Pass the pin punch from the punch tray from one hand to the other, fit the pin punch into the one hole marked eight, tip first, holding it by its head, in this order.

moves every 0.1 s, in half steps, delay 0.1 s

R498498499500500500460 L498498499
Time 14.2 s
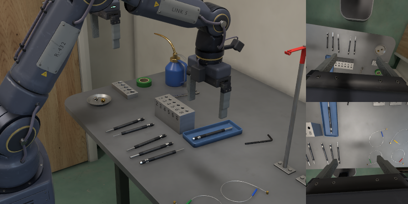C527 R533628486500600500557500418110e467541453 L464603545500600500443500582110e386532544

R499504508501500498460
R504510520501502496460
R510522539504504495500
R517532556505506491460
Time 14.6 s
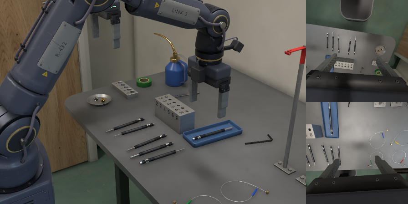C527 R534629488501600501556500417092e467541454 L464603544500600500443500582110e386532544

R521542570506506489460
R524546580506508487462
R527548583509508486500
R526548585509508486500
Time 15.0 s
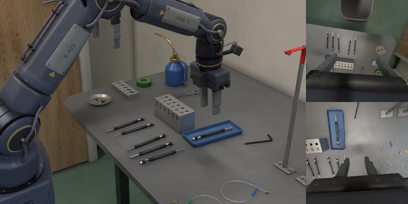C527 R539638503509600504552499415034e471547462 L464603545500600500443500582110e386532544

R527550583509508486500
R525552582506508487500
R524554578506506487500
R524556573506506489500
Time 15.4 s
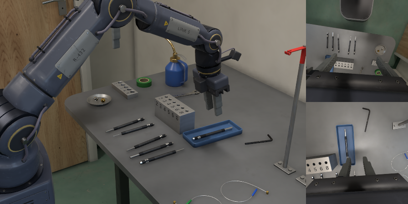C527 R545651523519598509547499412032e476559477 L464603545500600500443500582110e386532544

R519556561505506491500
R514550545
R509540528503500497500
R504530518
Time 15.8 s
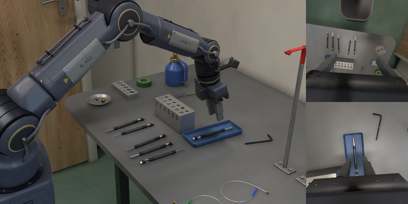C527 R548662533523597511545500410032e479569485 L464603545500600500443500582110e386532544

R501518509
hold
hold
hold
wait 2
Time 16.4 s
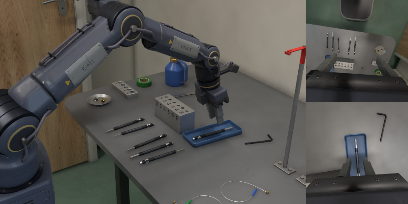C527 R549664534523597512545500411032e479571486 L464603545500600500443500582110e386532544

R497496497
hold
hold
hold
R503516503
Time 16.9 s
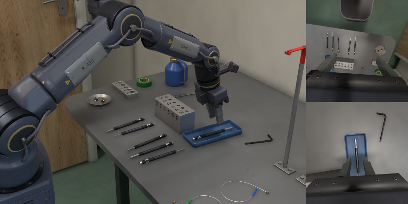C527 R548664534523597512545500411032e479571485 L464603545500600500443500582110e386532544

R509534505
R511550506 L498500499
R513550506501502498500
R509540505
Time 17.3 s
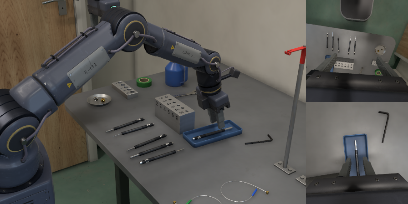C527 R550670535523597511545500411032e481576487 L464603545500600500443500582110e386532544

R505522504
R499508502
hold
hold
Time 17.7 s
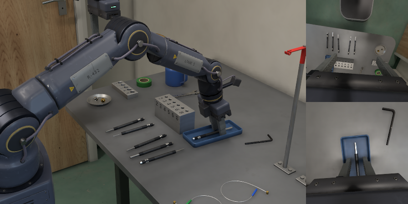C527 R552676536524597511544500410032e483581488 L464603545500600500443500582110e386532544

R498498499500500500468
hold
hold
hold
hold
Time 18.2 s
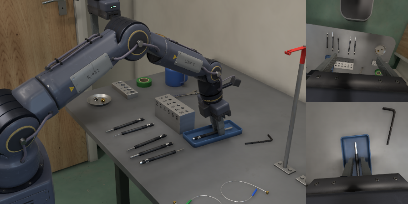C527 R552676536524597511544500410013e483581489 L464603545500600500443500582110e386532544

hold
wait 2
R498484499 L506502496494498498460
R498468499 L516508495489496496460
R496446499501500503500 L530514493483494494460
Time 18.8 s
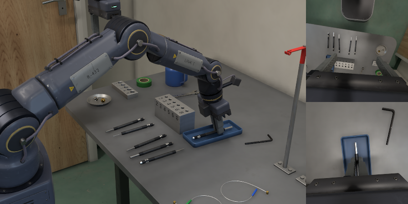C527 R552675536524597511544500410009e482581488 L465604544501600498442502581108e386532545

R490436499502500507500 L539518490477494494460
R480434502505502516500 L549520487471492492460
R470444502506504525500 L554524484467490491464
R465456499507504530500 L554524484467490491500
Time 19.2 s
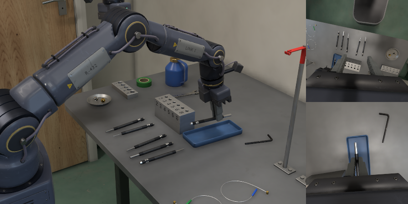C527 R549662536516598513543505410009e482574485 L474608542505598480438519577050e393535548

R465458499507504528500 L553522486467490491500
R463460498507504530500 L555522487467490491500
R462462500509504530500 L555522487467488491500
R464462500509504530500 L555522487467490491500
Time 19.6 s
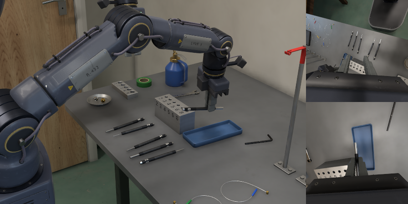C527 R542654536496598518538518409009e484573481 L486613540513590459435539565036e401541553

R464460500509506530500 L553520486468490489500
R464458500507506530500 L555520487468490489500
R464458500507504530500 L555520487467488491500
R466462501507504528500 L553518488469490492500
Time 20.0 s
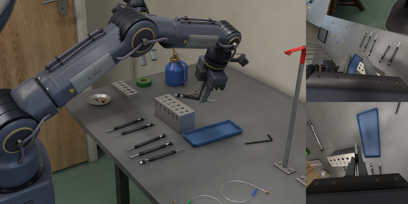C527 R535646537477594524529531409009e486573477 L497617537522577441434557549036e408550560

R466464499507504528500 L548516489469490492500
R471468499507502523500 L539512492475492492500
R477474501504502518500 L532510494481494494500
R483484501502502511500 L521506494487496496500
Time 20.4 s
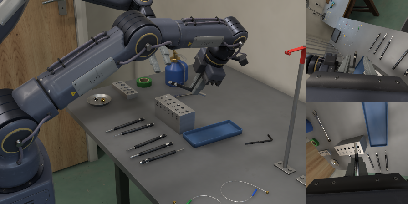C527 R529640537461587529521539411009e488575475 L507621535530563428434568533036e415559566

R489490501502502507500 L511504498
L503500499496498499500
R496496499
hold
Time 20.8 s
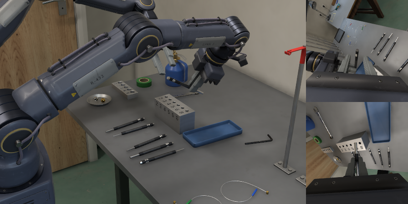C527 R528638537457585531518541411009e489575474 L510622535532559426435571528036e417563567

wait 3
L496498499
L494496498
hold
hold
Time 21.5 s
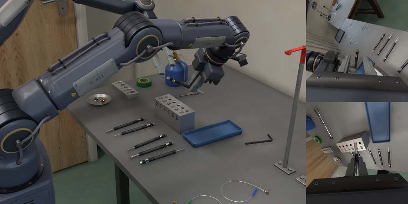C527 R528638537457585531518541411009e489575474 L509621535532559426435571528036e416563567

hold
L505510485
L512522470
L515532461
L515532461
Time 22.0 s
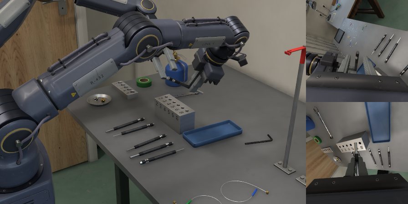C527 R528638537457585531518541411009e489575474 L511625531532559426435571528036e418564566

L512524470502502501500
L506514481
L501504492
L499500497
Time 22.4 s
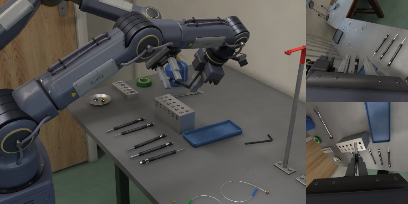C527 R528638537457585531518541411009e489575474 L514629525531559426435570529036e422567564

hold
L498498499500500500464
hold
hold
hold
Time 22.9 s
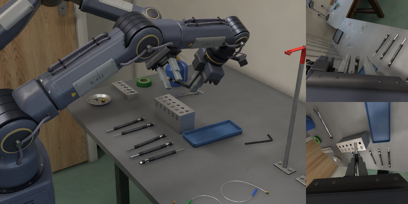C527 R528638537457585531518541411009e489575474 L514629525531559426435570529022e422567564

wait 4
R496498499500500500521
hold
hold
hold
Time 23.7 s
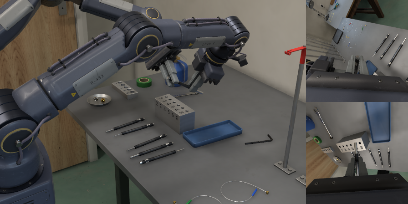C527 R528638537458585531518541411009e489575474 L514629525531560426435570529009e422567564

hold
hold
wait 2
R501490496 L497498501497498501500
R510476491 L501496504494496504500
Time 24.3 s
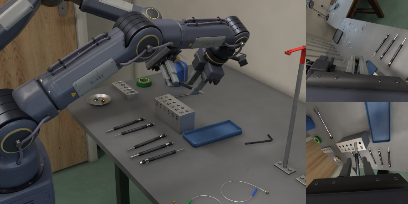C527 R528638537457585531518541411030e489575474 L514629525531559426435570529009e422567564

R517462482 L504494508490492509500
R518452470503498499500 L508494509487490514500
R516454459 L509494510481488519500
R512462447505496497500 L511492512478486520500
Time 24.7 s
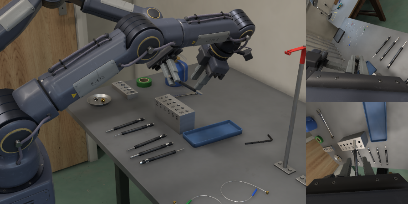C527 R531631534458585531518542411030e490576473 L515629527531557424429567521009e423569564

R504476444505494497500 L510490514478484522500
R501482448505496497500 L510490514478486522500
R499488460504496499500 L512490515477484524500
R498492474 L514492515477484524500
